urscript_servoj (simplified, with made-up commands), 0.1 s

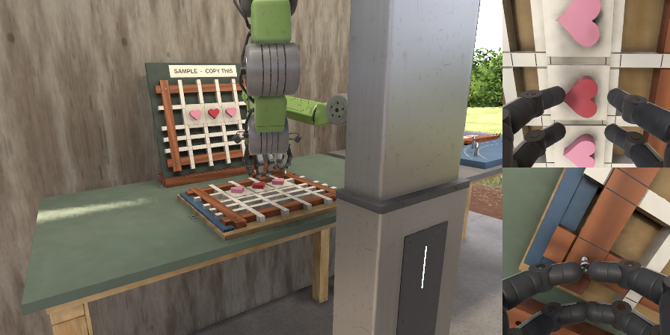R joints -9 2 40 56 136 125 24, 516 -131 890, -5 0 -100, -50 86 2, 4, tips 19 -10 131, 18 10 131, -18 6 130, -18 -6 130. L joints -26 -15 37 89 121 146 -34, 399 43 929, 0 0 -100, 100 -2 0, 35, tips 18 26 146, 18 -26 146, -18 -27 146, -18 25 146. Torso joints 819. Base. Camera -524 587 1210, 85 -47 -24, -50 -87 -3
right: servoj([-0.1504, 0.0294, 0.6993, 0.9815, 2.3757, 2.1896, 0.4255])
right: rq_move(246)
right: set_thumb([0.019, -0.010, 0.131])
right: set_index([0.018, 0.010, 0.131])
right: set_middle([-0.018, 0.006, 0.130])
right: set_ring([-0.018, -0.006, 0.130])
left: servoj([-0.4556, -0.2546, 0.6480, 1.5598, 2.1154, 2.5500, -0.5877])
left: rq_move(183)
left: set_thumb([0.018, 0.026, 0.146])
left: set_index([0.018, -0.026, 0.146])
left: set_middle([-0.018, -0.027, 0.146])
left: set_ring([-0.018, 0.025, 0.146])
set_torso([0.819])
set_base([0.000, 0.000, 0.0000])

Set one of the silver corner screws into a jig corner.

right: servoj([-0.1514, 0.0316, 0.6917, 0.9822, 2.3820, 2.1788, 0.4335])
right: rq_move(255)
right: set_thumb([0.019, -0.006, 0.129])
right: set_index([0.018, 0.003, 0.128])
right: set_middle([-0.018, 0.001, 0.128])
right: set_ring([-0.018, -0.001, 0.127])
left: servoj([-0.4562, -0.2562, 0.6487, 1.5612, 2.1149, 2.5508, -0.5878])
left: rq_move(184)
set_base([0.000, 0.000, -0.0001])
